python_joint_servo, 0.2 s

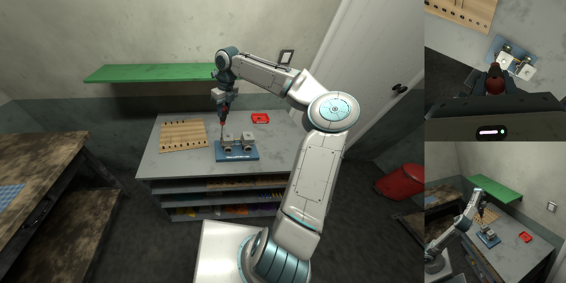R joints 25 49 88 80 -49 95 -167, 556 184 292, 1 1 -100, 68 -73 0, 31. Torso joints 509. Camera 4 161 672, 69 9 -72, 13 -99 0
arm.servo_j([0.442, 0.854, 1.538, 1.391, -0.859, 1.652, -2.918])
arm.gripper.move(0.031)
torso.move(0.509)

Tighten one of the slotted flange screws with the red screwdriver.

arm.servo_j([0.403, 0.863, 1.512, 1.357, -0.862, 1.680, -2.921])
arm.gripper.move(0.023)
